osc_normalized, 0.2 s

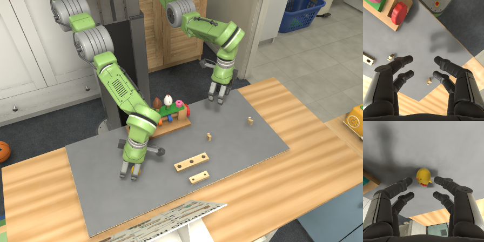R 596 -170 48, -13 -23 -96, 88 -47 0, 44, tips 18 -30 147, 18 30 147, -18 29 146, -18 -29 146. L 490 232 129, 0 0 -100, -61 79 0, 43, tips 18 29 147, 18 -30 147, -18 -29 147, -18 30 147. Base. Camera 1131 -249 869, -59 30 -75, 43 90 2

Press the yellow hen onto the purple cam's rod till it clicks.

[0.000, -0.003, -0.054, 0.000, 0.000, 0.000, 0.31, 0.000, 0.000, 0.000, 0.000, 0.000, 0.000, 0.000, 0.000, 0.000, 0.000, 0.000, 0.000, 0.000, 0.000, 0.000, 0.000, 0.000, 0.000, 0.32, 0.000, 0.000, 0.000, 0.000, 0.000, 0.000, 0.000, 0.000, 0.000, 0.000, 0.000, 0.000, 0.000, 0.000, 0.000]
